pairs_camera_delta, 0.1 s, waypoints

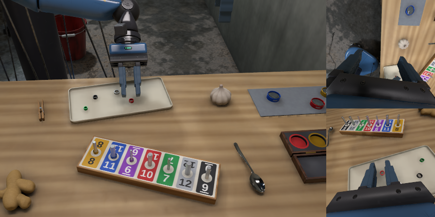R -82 -43 776, 8 98 -18, -99 6 -12, 25. L 154 -258 788, 1 77 64, -4 64 -76, 94. Camera 546, 4 -72 -69

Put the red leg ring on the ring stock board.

R: position x=+0 y=+8 z=+9 rotation rx=+0.1 ry=+0.2 rz=+0.2 | L: position x=+0 y=+0 z=+0
